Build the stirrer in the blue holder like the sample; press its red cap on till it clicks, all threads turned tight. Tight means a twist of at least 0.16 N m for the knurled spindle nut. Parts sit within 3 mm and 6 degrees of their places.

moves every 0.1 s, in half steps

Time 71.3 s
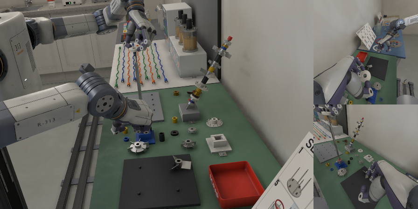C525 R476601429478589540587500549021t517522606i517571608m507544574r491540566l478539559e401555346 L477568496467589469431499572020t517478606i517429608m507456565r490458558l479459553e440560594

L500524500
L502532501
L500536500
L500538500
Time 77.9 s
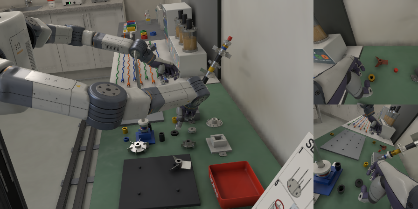C525 R509642501471596503511500599021t517522606i517571608m507544574r491540566l478539559e463580424 L509637594525589462416500445018t516476606i517430607m506456574r490460566l479461560e398577620

L512532502
L508524496
hold
L501504498
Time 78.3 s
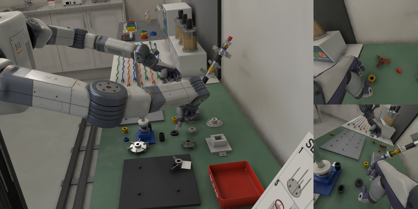C525 R509642501471596503511500599021t517522606i517571608m507544574r491540566l478539559e463579424 L511642594525589462417500444018t516476606i517430607m506456574r490460566l479461560e400580618

hold
hold
R493516502
R487530502
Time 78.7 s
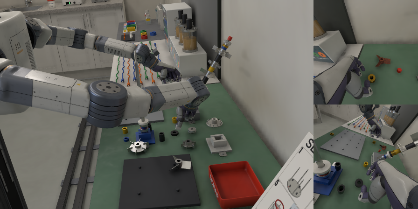C525 R509643501471596503511500599021t517522606i517571608m507544574r491540566l478539559e463580424 L511642594525589462417500444018t516476606i517430607m506456574r490460566l479461560e400580618

R483540501
R485536501
R489532501
R494524500
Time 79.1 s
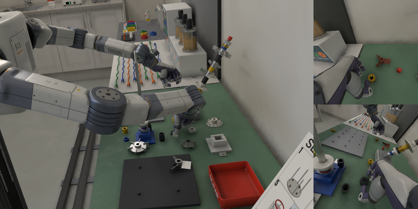C525 R506650501471596503511500599021t517522606i517571608m507544574r491540566l478539559e461584424 L511642594525589462417500444018t516476606i517430607m506456574r490460566l479461560e400580618

R497520501
R497518501
R500510500
hold
